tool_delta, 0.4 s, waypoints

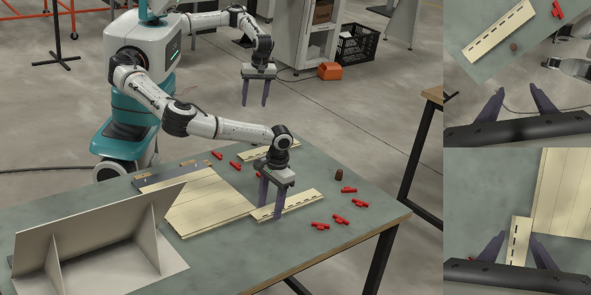R 230 979 1310, 0 100 0, -57 0 82, 65. L 199 878 1869, -1 99 10, -99 0 -14, 68. Base. Camera 1006, 4 50 86, 100 -8 0

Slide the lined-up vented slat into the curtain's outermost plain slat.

R500475504500500500500 L500500500 B500500500
